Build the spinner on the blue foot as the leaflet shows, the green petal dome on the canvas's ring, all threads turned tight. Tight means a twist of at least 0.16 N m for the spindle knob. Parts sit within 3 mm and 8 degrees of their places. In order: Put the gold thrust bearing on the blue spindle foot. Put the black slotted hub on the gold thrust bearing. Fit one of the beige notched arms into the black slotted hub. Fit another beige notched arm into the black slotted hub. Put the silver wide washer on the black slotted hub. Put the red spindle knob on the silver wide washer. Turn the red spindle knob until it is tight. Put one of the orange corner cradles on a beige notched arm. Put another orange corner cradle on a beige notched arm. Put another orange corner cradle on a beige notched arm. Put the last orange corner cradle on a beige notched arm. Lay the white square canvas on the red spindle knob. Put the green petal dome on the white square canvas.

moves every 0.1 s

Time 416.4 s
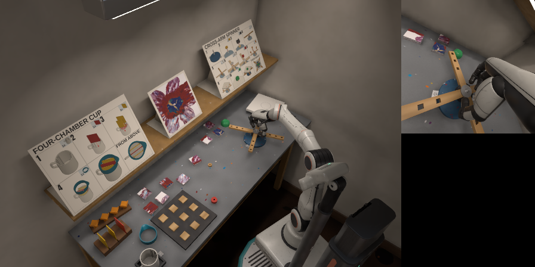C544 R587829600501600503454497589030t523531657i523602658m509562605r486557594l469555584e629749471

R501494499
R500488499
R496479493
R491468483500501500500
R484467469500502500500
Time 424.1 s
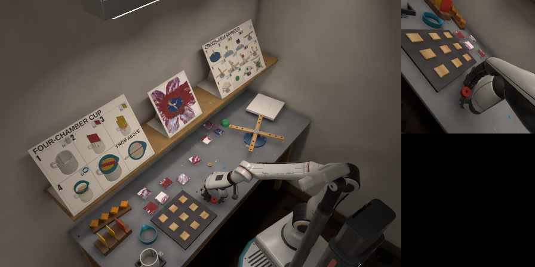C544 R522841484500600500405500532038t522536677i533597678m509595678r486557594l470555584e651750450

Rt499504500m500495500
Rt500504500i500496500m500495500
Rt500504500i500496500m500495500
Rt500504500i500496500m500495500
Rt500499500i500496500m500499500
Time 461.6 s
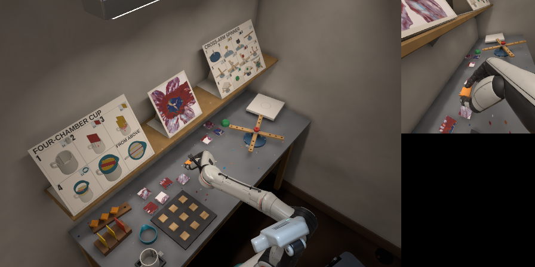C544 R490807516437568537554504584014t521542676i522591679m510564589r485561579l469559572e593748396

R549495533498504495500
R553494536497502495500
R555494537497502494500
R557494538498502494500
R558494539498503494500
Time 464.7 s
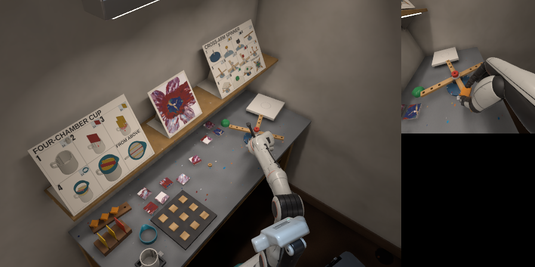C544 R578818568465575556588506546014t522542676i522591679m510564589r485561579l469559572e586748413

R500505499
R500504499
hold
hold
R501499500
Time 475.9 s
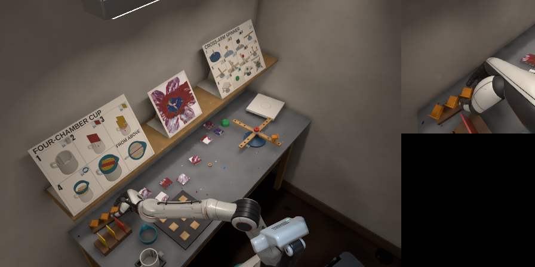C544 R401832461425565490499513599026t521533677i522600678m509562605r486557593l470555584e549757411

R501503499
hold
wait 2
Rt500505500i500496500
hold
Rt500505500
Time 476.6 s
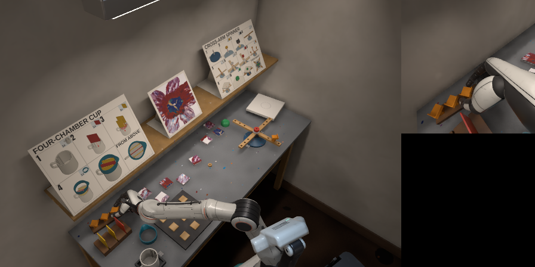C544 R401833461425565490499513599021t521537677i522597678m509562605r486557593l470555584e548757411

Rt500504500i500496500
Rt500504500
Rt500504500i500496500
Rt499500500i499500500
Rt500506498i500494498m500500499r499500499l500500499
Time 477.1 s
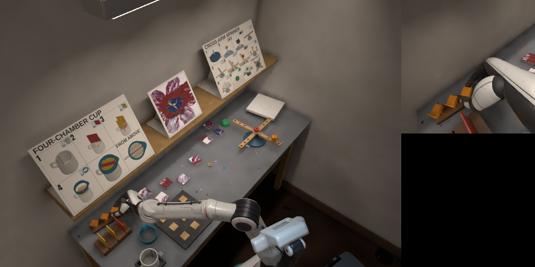C544 R401833461425565490499513599016t521541677i522594678m509562605r486557593l470555584e548757411

Rt501513496i502487496m500499495r499500496l500500496
Rt502518495i503483495r500500496l501500496
Rm500500495r500500496l501501496
Rm500500495r500500496l501501496
Rr500501496
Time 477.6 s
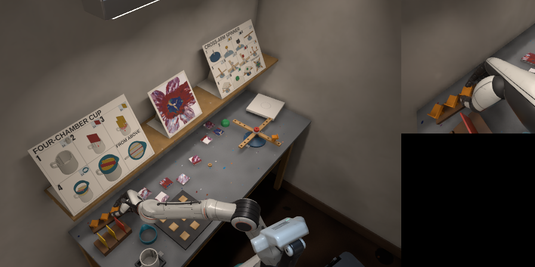C544 R401833461425565490499513599012t522543676i523593677m509561598r486557588l470557579e548757411

Rm500500496r500501496l500501497
Rm500500496r500501496l500501497
R501497500
R501494500m500501496r500501497l500501497
R501491500
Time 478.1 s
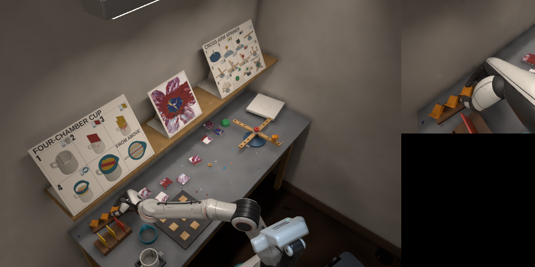C544 R401831461425565490499513599013t522543676i523593677m509562591r486558582l469558574e548757411

R501489500m500501497r499502498l500501498
R502487500m500502498l500501499
R504484501499499502500
R509477503499497505500r500502499
R514467506498494508500
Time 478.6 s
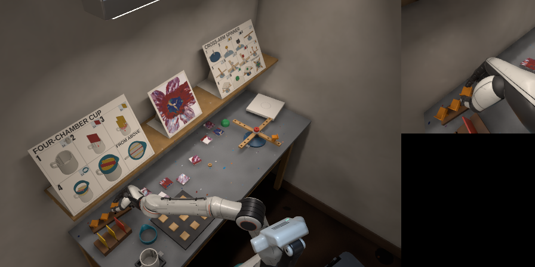C544 R402824461423563488497514599014t522543676i523593677m509564589r486560580l469559572e553755411

R520465508497494508500
R525473512498498506500
R532484516499503504500
R539491521500507502500
R547493526501510501500
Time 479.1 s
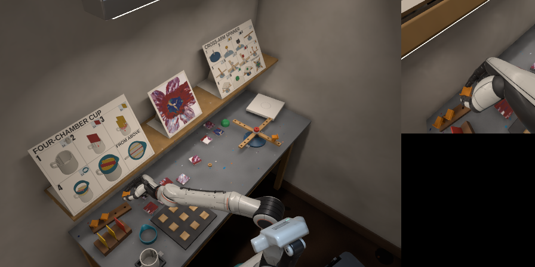C544 R419811471417554489497516599014t522543676i523593677m509564589r486561580l469560572e568750409

R552493529501512501500
R555493531501513501500
R557493533501514500500
R556494532501514500500
R557494532501514500500
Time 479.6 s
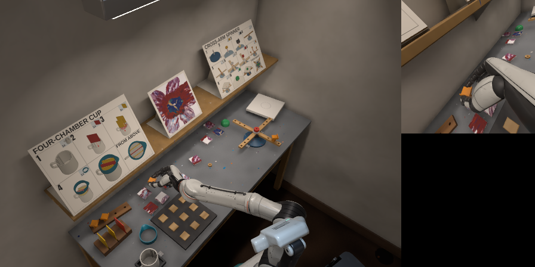C544 R446808487415553508518514597014t522543676i523593677m509564589r486561580l469560572e585747402

R556493532501514501500
R556493532501514501500
R555494532500514500500
R553494532500514500500
R550494532500514500500
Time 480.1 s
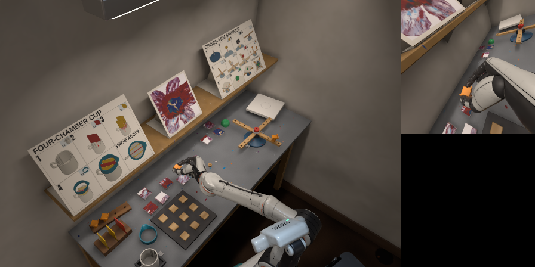C544 R478804508419551530543514589014t522543676i523593677m509564589r486561580l469560572e596748395

R549494532500514500500
R548495533499515499500
R547496534498516498500
R547497536498517498500
R549497539497518499500
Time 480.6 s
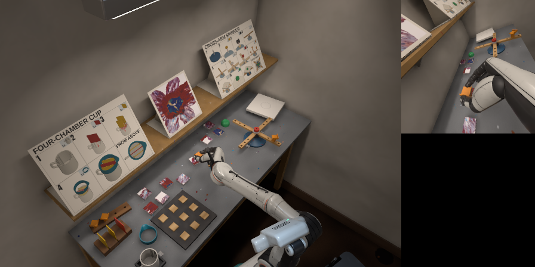C544 R502803525430553547563516576014t522543676i523593677m509564589r486561580l469560572e595748392

R549496540497518499500
R550496540497518498500
R550496540497519498500
R549496540497519499500
R550498541498519498500
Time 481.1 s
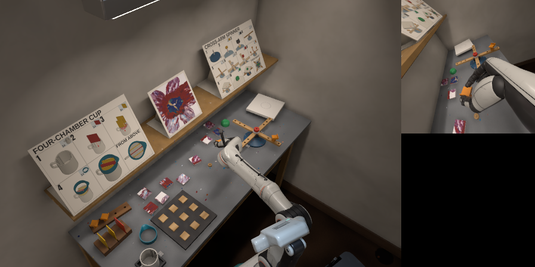C544 R532801550450558564585519548014t522543676i523593677m509564589r486561580l469560572e588747400

R553501542498519497500
R553507540497518497500
R553515537497517497500
R549521532498515496500
R540523524499512496500
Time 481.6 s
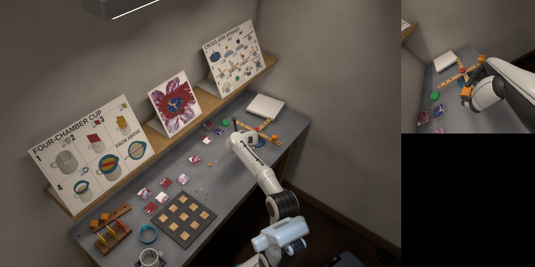C544 R560809570473564571596516522014t522543676i523593677m509564589r486561580l469560572e581749417

R529520516499509496500
R518515509
R508507503
R503502500
R500500499500501499500
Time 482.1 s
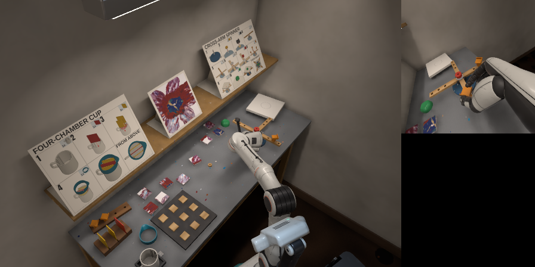C544 R567814574479566572598514516014t522543676i523593677m509564589r486561580l469560572e580750423

hold
Rt503515496
R501500500500501500500
R500502500
R500504500499502500500
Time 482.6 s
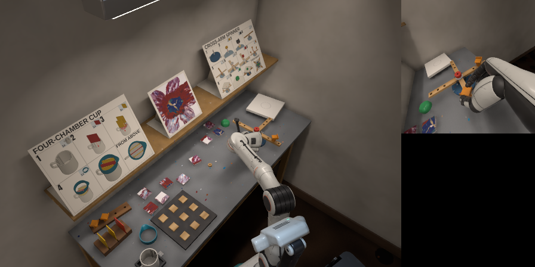C544 R567815574480566572598513515014t523543676i523593677m509564589r486561580l469560572e580750424

R500505500498502500500
R500506500
R500506500
R500505499500501499500
R500504499
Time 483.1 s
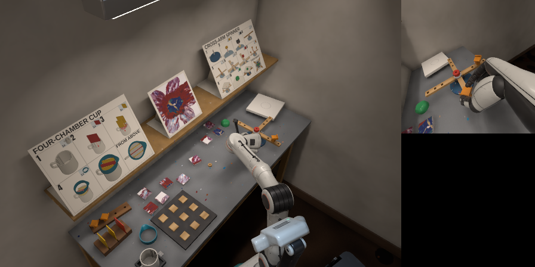C544 R567818574482567572598513512014t524543676i523593677m509564589r486561580l469560572e579751426

R501505499500500500500
R501505499t499516496
hold
R500504500
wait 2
R500502500
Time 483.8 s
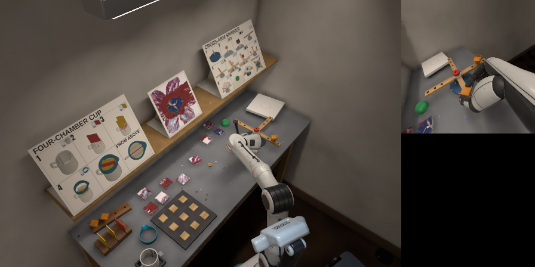C544 R567819574482567572598513512014t525543676i523592677m509564589r486561580l469560572e579751426

R500499500
R501496500t497516496
R501494500
R501494499
R501495498
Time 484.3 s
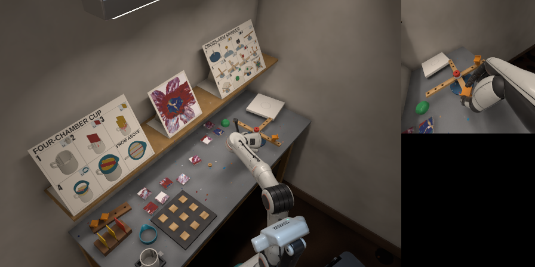C544 R567817574482568572598513512014t521543676i523592677m509564589r486561580l469560572e579751425

R501497498
hold
Rt502516496
hold
hold
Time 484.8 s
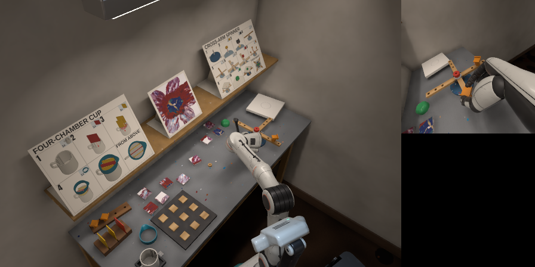C544 R567817574482568572598513512014t521543676i523592677m509564589r486561580l469560572e579751425

hold
R500499499
R500499498
hold
R500499499
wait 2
R500499500
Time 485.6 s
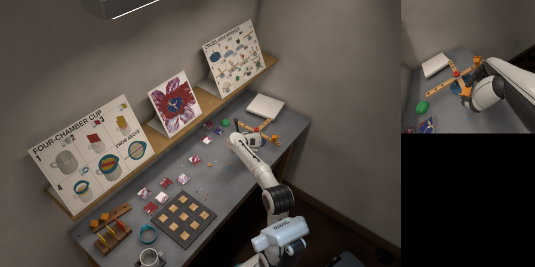C544 R567817574482568572598513512014t521543676i523592677m509564589r486561580l469560572e579751425

R500499501499501500500
hold
hold
R500500499t503516496
R500501499
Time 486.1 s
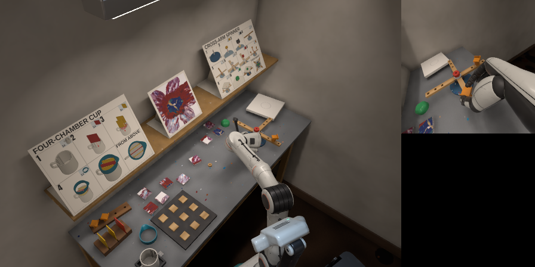C544 R567817574483568571598513511014t522543676i523592677m509564589r486561580l469560572e579751426

R500502500
R500503500
R500504499
R500504499
R500503499
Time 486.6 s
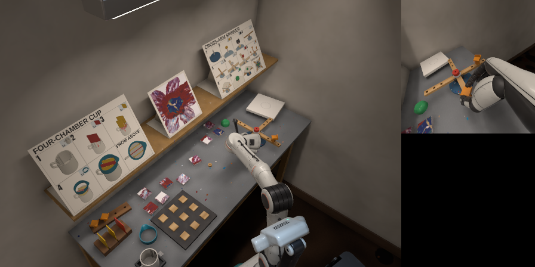C544 R567819574483568571599513511014t523543676i523592677m509564589r486561580l469560572e578751426

R501503499
hold
hold
hold
R505498496500496501500
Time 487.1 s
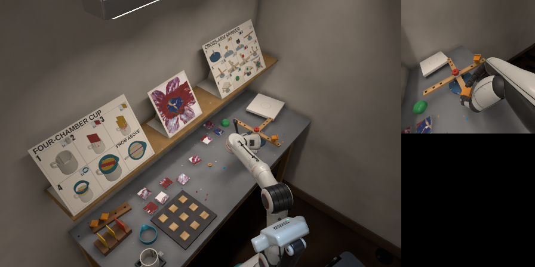C544 R567820574482568571598513512014t523543676i523592677m509564589r486561580l469560572e578751426

R511498493500491501500
R518498491500485501500
R521499490500481500500
R523499490500481500500
R522499491500482500500
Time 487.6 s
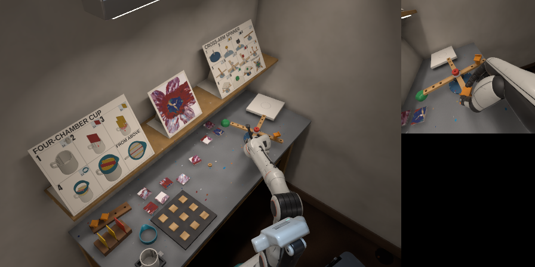C544 R576820570461568562590514541014t523543676i523592677m509564589r486561580l469560572e585748415

R519498494500484500500
R516498497500488500500
R514499498500490500500
R512499498500491500500
R513499498500491500500t500516495
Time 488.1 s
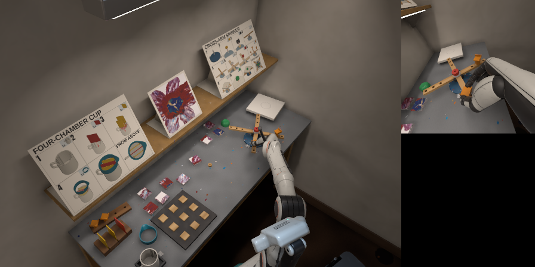C544 R582820568449568552579514560014t523543676i523592677m509564589r486561580l469560572e587748412

R512499499501491500500
R512499500501491500500
R512500500500491500500
R512500500500491500500
R513499501500489500500
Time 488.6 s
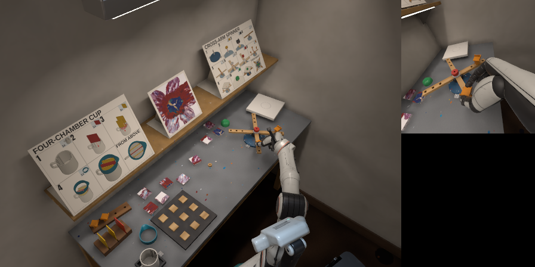C544 R588820568440568543567514573014t522543676i523592677m509564589r486561580l469560572e589748415

R515499502500487500500
R517499504500485500500
R519499506501483500500
R522499508501480500500
R523499510501479501500
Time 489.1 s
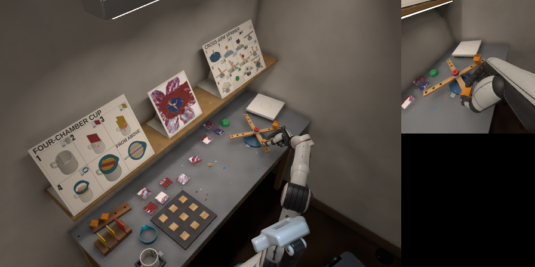C544 R597820570431568524544513589014t522543676i523592677m509564589r486561580l469560572e596752428

R522499512500480501500
R521500513500480500500
R519500514501480500500
R517500514501481501500
R514500514500483501500
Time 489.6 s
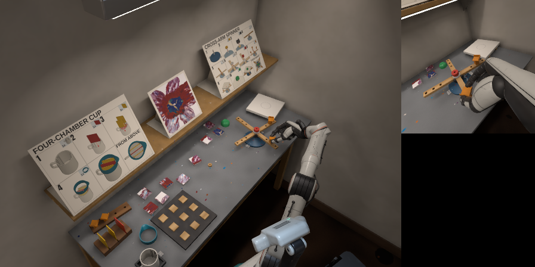C544 R608819576427568495505513599014t522543676i523592677m509564589r486561580l469560572e611766451

R511500513500485501500
R509500511500488501500
R506500507500492501500
R503500503
hold
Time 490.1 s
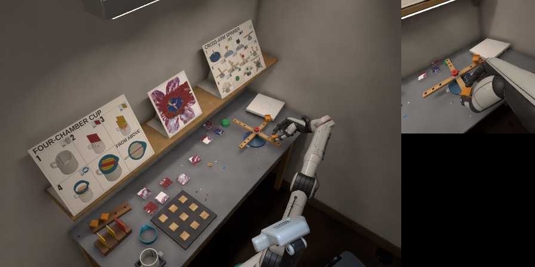C544 R612820580429568483489513598014t522543676i523593677m509564589r486561580l469560572e620784466

R500499499500500500500
hold
R499499499
hold
hold
